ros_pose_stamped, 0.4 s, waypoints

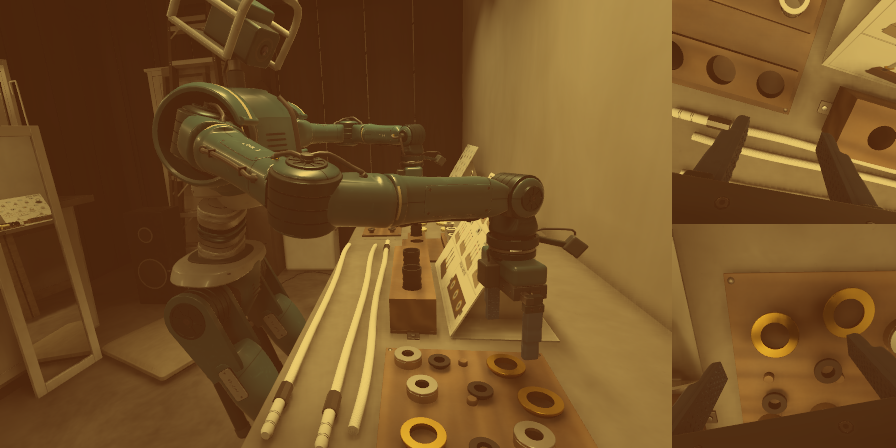R 546 -295 78, 1 1 -100, 20 -98 0, 110. L 418 290 160, 0 -1 -100, 5 -100 1, 62. Base. Camera 394 -874 388, -18 96 -23, 98 16 -7
right_pose: {position: {x: 0.5462, y: -0.2953, z: 0.0783}, orientation: {x: -0.995, y: -0.102, z: -0.004, w: 0.003}}
right_gripper: {position: 0.1100}
left_pose: {position: {x: 0.4183, y: 0.2895, z: 0.1604}, orientation: {x: 1.000, y: 0.026, z: 0.000, w: 0.003}}
left_gripper: {position: 0.0618}
base: {forward: 0.0000, left: 0.0000, turn_left: 0.000}

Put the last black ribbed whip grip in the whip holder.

right_pose: {position: {x: 0.5460, y: -0.2954, z: 0.0782}, orientation: {x: -0.995, y: -0.102, z: -0.003, w: 0.002}}
left_pose: {position: {x: 0.4275, y: 0.4514, z: 0.1471}, orientation: {x: 1.000, y: 0.002, z: 0.000, w: 0.004}}
